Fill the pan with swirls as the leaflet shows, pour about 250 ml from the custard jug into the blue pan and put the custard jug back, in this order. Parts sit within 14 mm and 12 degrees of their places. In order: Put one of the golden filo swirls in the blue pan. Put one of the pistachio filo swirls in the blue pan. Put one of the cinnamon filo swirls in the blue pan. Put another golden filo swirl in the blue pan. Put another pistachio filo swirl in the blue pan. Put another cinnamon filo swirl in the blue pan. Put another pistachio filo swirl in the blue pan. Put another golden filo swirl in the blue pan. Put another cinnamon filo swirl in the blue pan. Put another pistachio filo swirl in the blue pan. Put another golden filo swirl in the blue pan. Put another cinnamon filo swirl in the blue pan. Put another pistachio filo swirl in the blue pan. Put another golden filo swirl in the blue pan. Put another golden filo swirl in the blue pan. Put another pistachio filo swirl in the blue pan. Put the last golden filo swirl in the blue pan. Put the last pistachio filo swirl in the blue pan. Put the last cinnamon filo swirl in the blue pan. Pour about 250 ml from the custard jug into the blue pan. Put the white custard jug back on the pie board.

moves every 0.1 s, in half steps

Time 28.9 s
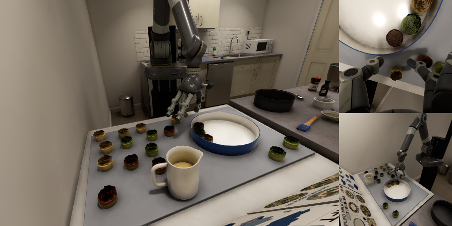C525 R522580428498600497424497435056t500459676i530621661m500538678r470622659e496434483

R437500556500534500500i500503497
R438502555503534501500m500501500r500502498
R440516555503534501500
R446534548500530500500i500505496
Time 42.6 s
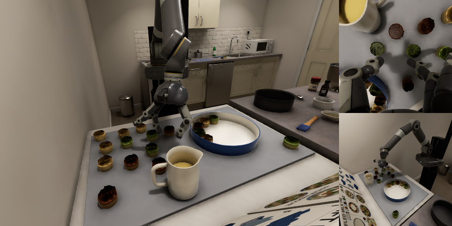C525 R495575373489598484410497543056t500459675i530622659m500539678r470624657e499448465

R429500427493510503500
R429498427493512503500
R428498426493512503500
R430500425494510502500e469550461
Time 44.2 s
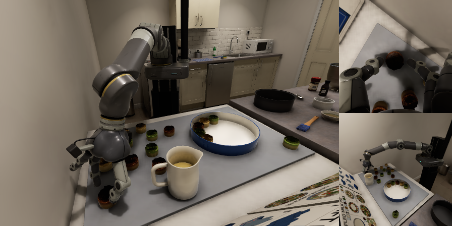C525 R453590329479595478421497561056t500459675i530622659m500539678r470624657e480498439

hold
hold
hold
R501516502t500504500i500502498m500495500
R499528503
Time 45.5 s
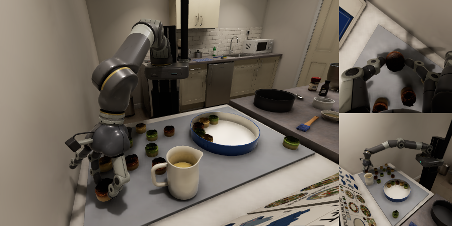C525 R453587329479595477421497561048t500462676i530618663m500534678r470617663e481493440

R500396500i500495503m500497500r500497502
R503398503
R523408514502498499500
R547420526502494499500i500499501m500495499
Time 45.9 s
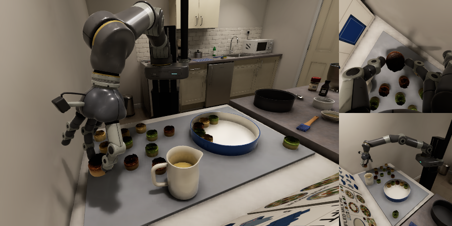C525 R455562330479595477421497561048t500463676i530613665m500534678r470613666e482481443

R570450538502490499500
R582480548502486499500
R588496551503486501500
R590498550503486501500e533442538
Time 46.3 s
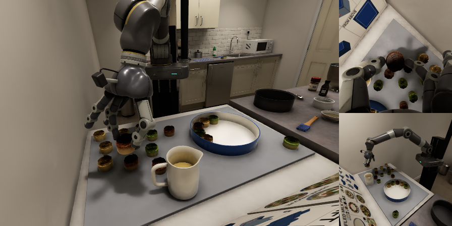C525 R472555340481595475415497553047t500463676i530613666m500533678r470613666e491464452

R592500551504486498500e529450538
R590498552504486498500
R590500552504486498500
R590500552502486499500
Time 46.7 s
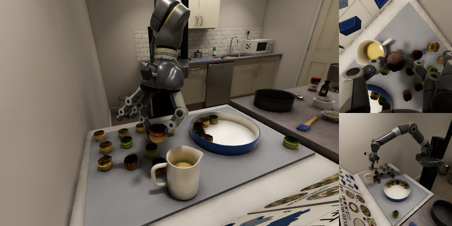C525 R493555352485596475410497543046t500463676i530613666m500533678r470613666e498453461

R590500550502486499500t500503499r500499500
R590498550504486498500
R590500552504486498500
R590500552502486499500
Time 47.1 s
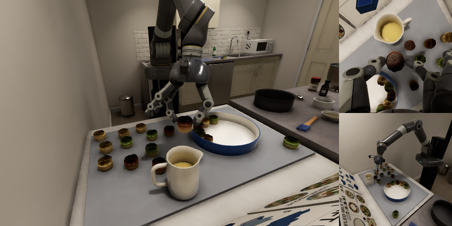C525 R513555363488596475405497533046t500464676i530613666m500533678r470612666e505447469

R590498550502486499500
R590500550502486499500
R590500550502484499500
R588504551504486500500
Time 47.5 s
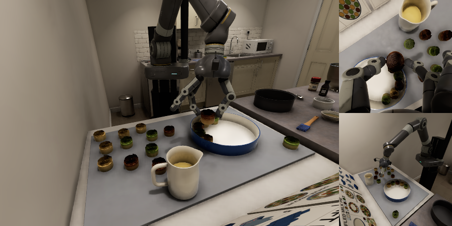C525 R533555375491596474402497521045t500464676i530613666m500533678r470612666e512443476

R577526544504488500500e523502508
R562556535502490499500e522512495
R535582518e523526482
R511590506500498500500
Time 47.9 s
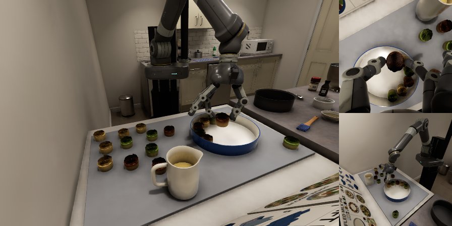C525 R547566382493597475401496515045t500464676i530613666m500533678r470612666e518446475

R501578502
R500554500
R498526501499500498500
R498508501
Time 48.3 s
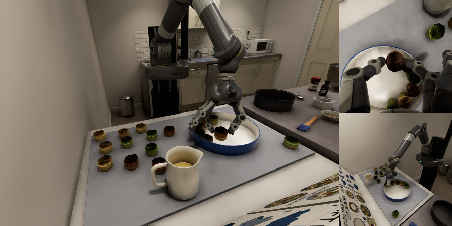C525 R547579382493597475401496514045t500464676i530613666m500533678r470612666e520451471

hold
hold
R500516500
R498534501
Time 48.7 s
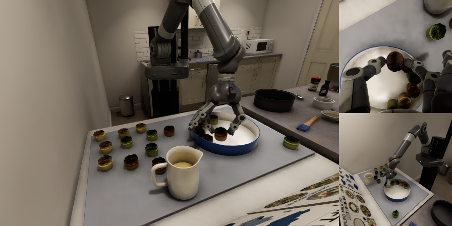C525 R547581383493597475401497514045t500464676i530613666m500533678r470612666e521452470

R499542498
R500542500
R500536500
R498526501
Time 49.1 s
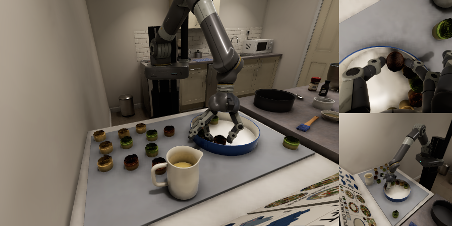C525 R547590383493597475401497514045t500464676i530613666m500533678r470612666e523457467

R500512500
hold
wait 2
R498500501t500501500m500498500
R498502501t500499500m500499500
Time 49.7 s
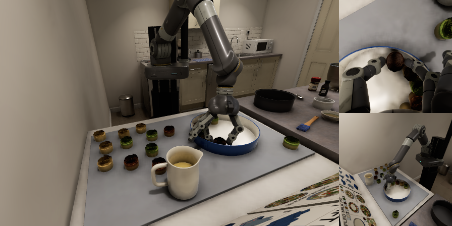C525 R547591383493597475401497514045t500464676i530613666m500533678r470612666e523457467

R500500500t500498500m500502500
R500492500t500497500m500503500
R500474500t500496500m500504500
R491456499500498500500i500502499m500505500r500502499
